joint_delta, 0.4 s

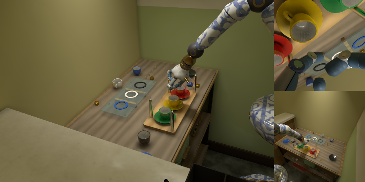R joints 2 34 2 108 3 10 -25, 623 2 160, 47 2 -88, 82 36 44, 9, tips 0 0 147, 16 9 108, -17 10 108. Torso joints 575. Base. Camera 235 1040 839, 42 -74 -53, -89 -46 -7

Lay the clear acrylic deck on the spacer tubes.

R489680486345469316711501t500500500i500500500m500500500
